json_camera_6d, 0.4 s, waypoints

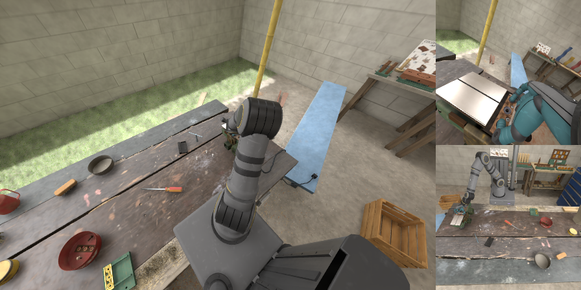R 120 -68 855, -16 39 90, 84 -43 34, 26, tips 14 13 91, 13 67 91, 6 37 55. Base. Head -38 52. Camera 1560, 0 -62 -78
{"arm": {"position": [0.120, -0.068, 0.855], "rotation": [-0.519, -0.814, 0.260, 0.839, -0.428, 0.337], "gripper": 0.026, "thumb": [0.014, 0.013, 0.091], "index": [0.013, 0.067, 0.091], "middle": [0.006, 0.037, 0.055]}, "base": [0.000, 0.000, 0.000], "head": [-0.669, 0.899]}

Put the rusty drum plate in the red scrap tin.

{"arm": {"position": [0.120, -0.072, 0.852], "rotation": [-0.518, -0.815, 0.260, 0.840, -0.427, 0.336], "gripper": 0.011, "thumb": [0.014, 0.018, 0.090], "index": [0.013, 0.062, 0.090], "middle": [0.006, 0.038, 0.053]}, "base": [0.000, 0.000, 0.000], "head": [-0.667, 0.899]}
